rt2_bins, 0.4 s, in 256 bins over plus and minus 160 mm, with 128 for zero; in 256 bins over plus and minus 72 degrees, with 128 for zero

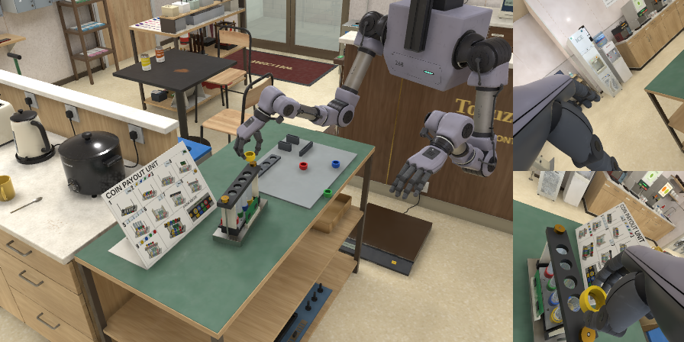R 594 -295 266, -1 0 -100, 97 -25 -1, 34, tips 15 23 124, 23 71 125, 5 71 126, -12 42 56, -28 39 52. L 471 294 367, 34 -3 -94, -94 -3 -34, 96, tips 15 12 123, 26 -105 124, 5 -106 125, -16 -106 122, -40 -102 103. Base. Camera 1446 896 1116, -50 -68 -53, -79 61 -3

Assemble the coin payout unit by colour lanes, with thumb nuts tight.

0 137 129 99 128 128 128 205 128 128 128 128 128 128 128 128 128 128 128 128 128 128 128 128 128 128 128 128 128 0 128 128 128 128 128 128 128 128 128 128 128 128 128 128 128 128 128 128
